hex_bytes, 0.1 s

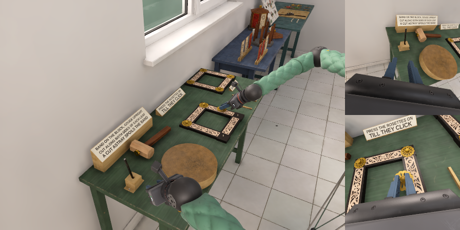R 280 841 1285, -64 67 39, 52 0 85, 15. L -63 694 590, -45 61 65, 83 0 56, 30. Base. Camera 1688, 0 57 82, 100 1 0

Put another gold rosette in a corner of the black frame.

72E86B7537E57EC80EFFF800800800800800800BAB800800800
